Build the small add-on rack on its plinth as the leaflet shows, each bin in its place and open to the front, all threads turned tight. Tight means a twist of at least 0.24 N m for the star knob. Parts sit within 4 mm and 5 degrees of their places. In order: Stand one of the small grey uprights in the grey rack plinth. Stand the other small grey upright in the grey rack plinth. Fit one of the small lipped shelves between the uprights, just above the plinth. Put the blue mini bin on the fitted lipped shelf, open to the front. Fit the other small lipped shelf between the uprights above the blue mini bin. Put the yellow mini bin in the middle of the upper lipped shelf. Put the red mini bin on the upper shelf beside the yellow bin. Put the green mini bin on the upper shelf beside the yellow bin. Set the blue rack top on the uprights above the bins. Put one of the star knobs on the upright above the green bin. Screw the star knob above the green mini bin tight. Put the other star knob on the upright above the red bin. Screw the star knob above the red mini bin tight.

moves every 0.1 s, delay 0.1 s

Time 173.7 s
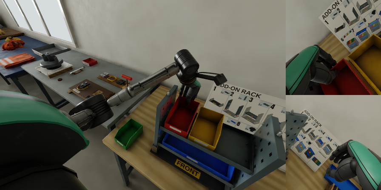C539 R634581265512592538528461588022t515528625i521565626m504565625r487565621l473567609e589590164 L554593350493599489434487426000t516462624i521448625m504449625r488453621l472451609e464578324 E536538

L503510502496500503500
L503510503497500502500
L502507502498500501500
L500504501499500501500
L499502500
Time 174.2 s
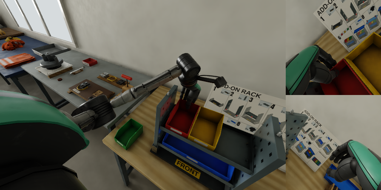C539 R634581265512592538528461588022t515528625i521565626m504565625r487565621l473567609e589590164 L556598350489598484434481427000t516462624i521448625m505449625r488453621l472451609e467578323 E536538

hold
hold
L500500501
hold
L500500500
hold
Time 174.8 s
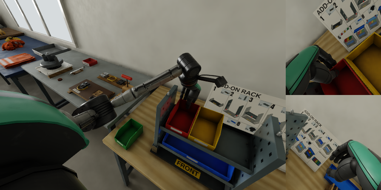C539 R634581265512592538528461588022t515528625i521565626m504565625r487565621l473567609e589591164 L556598351489598484434480427000t516462624i521448625m505449625r488453621l472451609e467578324 E536538

hold
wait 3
Lt500484494
Lt500492498i499504499m500501500r500501499
L499501500t500501500i500499500m500499500r500499500
L499502500l500499500
